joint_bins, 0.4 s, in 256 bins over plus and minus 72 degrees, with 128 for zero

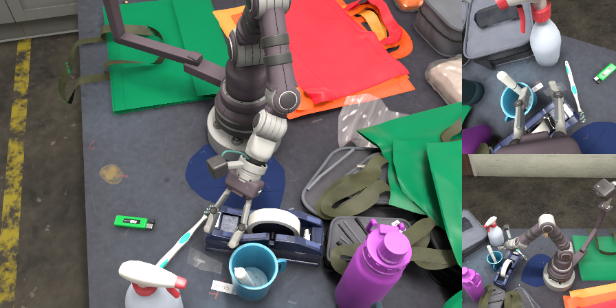R joints -44 23 2 125 31 1 -141, 291 128 135, 67 -3 -74, -4 -100 0, 35. Camera 562 309 777, -51 -32 -80, -53 85 0

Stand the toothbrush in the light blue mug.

157 136 116 120 94 147 104 75
